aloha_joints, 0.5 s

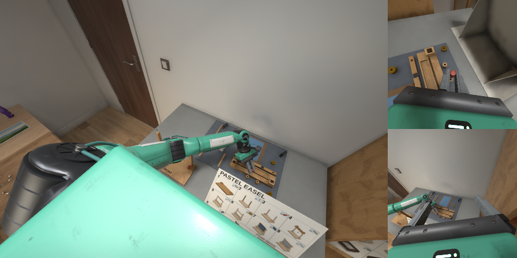R joints 4 49 38 144 -102 84 9, 439 -361 607, 82 38 -43, 43 -90 2, 110. L joints 40 8 -54 58 -99 76 -92, 565 -58 117, -33 -61 -72, -86 51 -4, 13. Torso joints 838. Base. Head 32 50. Camera 120 38 864, 54 34 -77, 53 -85 0
[0.704, 0.133, -0.948, 1.009, -1.728, 1.334, -1.613, 0.11, 0.075, 0.862, 0.670, 2.515, -1.780, 1.460, 0.154, 1.00, 0.838, 0.000, 0.000, 0.000, 0.561, 0.872]

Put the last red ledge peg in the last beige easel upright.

[0.697, 0.294, -0.908, 1.449, -1.789, 1.315, -1.454, 0.00, 0.077, 0.864, 0.670, 2.514, -1.778, 1.460, 0.155, 1.00, 0.837, 0.000, 0.000, 0.000, 0.561, 0.872]
